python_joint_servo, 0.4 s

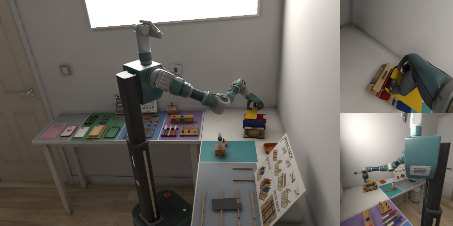R joints 52 34 -53 69 20 -82 76, 670 -297 124, -3 -2 -100, 65 -76 0, 20, tips 18 22 107, 17 70 108, 7 45 62, -10 43 56, -22 42 51. Torso joints 805. Base. Camera -796 -1478 1115, 49 74 -46, 80 -59 -11
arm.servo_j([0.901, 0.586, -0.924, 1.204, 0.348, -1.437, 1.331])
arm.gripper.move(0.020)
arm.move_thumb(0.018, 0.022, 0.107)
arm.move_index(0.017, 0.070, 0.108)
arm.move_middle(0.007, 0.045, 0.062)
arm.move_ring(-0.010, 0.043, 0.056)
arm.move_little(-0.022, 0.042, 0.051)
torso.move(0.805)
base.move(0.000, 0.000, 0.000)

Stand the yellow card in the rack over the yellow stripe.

arm.servo_j([0.894, 0.590, -0.924, 1.206, 0.350, -1.425, 1.327])
arm.gripper.move(0.005)
arm.move_thumb(0.019, 0.038, 0.101)
arm.move_index(0.019, 0.056, 0.102)
arm.move_ring(-0.010, 0.043, 0.055)
arm.move_little(-0.021, 0.041, 0.052)
